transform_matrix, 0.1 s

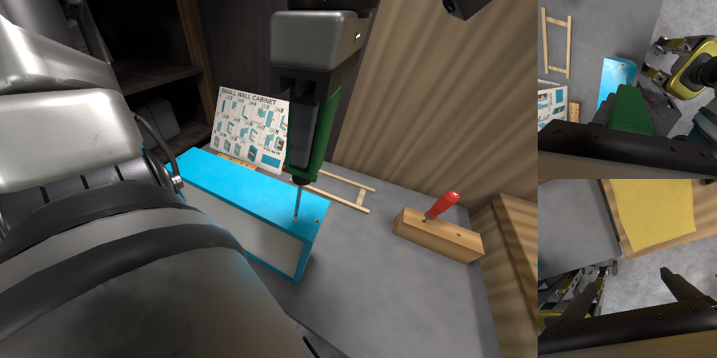R 358 -330 338, 0 -1 -100, 26 -97 1, 110. L 250 175 419, 0 -1 -100, -94 -35 0, 42. Base. Head 50 44. Camera 93 63 543, 46 55 -70, 77 -64 0
right matrix: 0.966 0.258 0.001 0.358 0.258 -0.966 -0.007 -0.330 -0.001 0.007 -1.000 0.338; gripper: 0.110
left matrix: 0.346 -0.938 -0.002 0.250 -0.938 -0.346 -0.008 0.175 0.007 0.005 -1.000 0.419; gripper: 0.042
base: 0.000 0.000 0.000
head: 0.871 0.769

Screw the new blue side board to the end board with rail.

left matrix: 0.345 -0.938 -0.002 0.250 -0.938 -0.345 -0.008 0.176 0.006 0.005 -1.000 0.418; gripper: 0.031
